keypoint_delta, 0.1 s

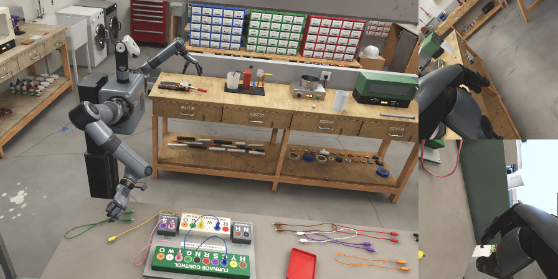R -342 1037 992, -62 71 -33, 26 -22 -94, 9, tips 17 29 123, 25 65 124, 6 44 75, -13 40 67. L -59 825 2186, 0 100 0, -100 0 8, 96, tips 17 13 122, 29 -106 123, 6 -107 125, -18 -107 121. Base. Camera 1185, 4 53 85, 100 -8 0

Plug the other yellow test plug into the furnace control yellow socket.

R502500500498502504501500496t500500500i500500500m500500500r500500500 L502501500500499500500500500 B500500500
